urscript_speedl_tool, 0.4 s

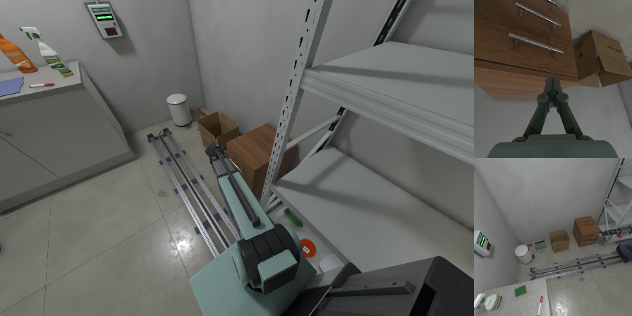R -75 816 760, 27 78 56, -90 0 43, 0. Base. Camera 1350, 0 74 67, 100 0 0

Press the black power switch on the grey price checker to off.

speedl(in_tool([-0.088, 0.109, -0.193, -0.22, -0.05, -0.26]), a=5)
rq_move(255)
set_base([0.000, 0.000, 0.000])
